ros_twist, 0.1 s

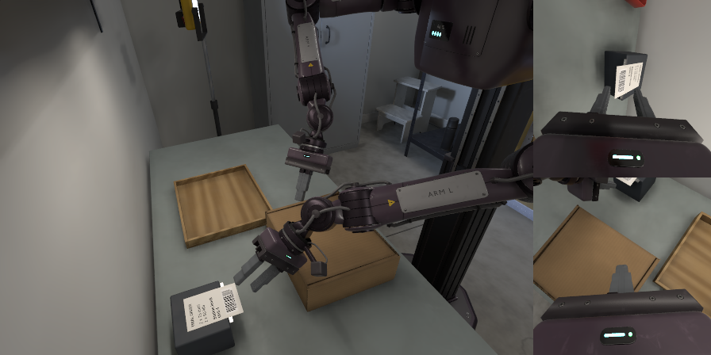R 514 -7 151, 43 36 -83, 65 -76 0, 0. L 712 169 113, 78 0 -62, 62 0 78, 42. Base. Camera 775 568 647, -24 -79 -56, -94 33 -6

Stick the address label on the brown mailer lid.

right_twist: {linear: {x: 0.000, y: 0.000, z: 0.000}, angular: {x: 0.00, y: 0.00, z: 0.00}}
right_gripper: {position: 0.000}
left_twist: {linear: {x: 0.083, y: 0.010, z: -0.052}, angular: {x: 0.00, y: 0.00, z: 0.00}}
left_gripper: {position: 0.042}
cmd_vel: {linear: {x: 0.000, y: 0.000}, angular: {z: 0.00}}
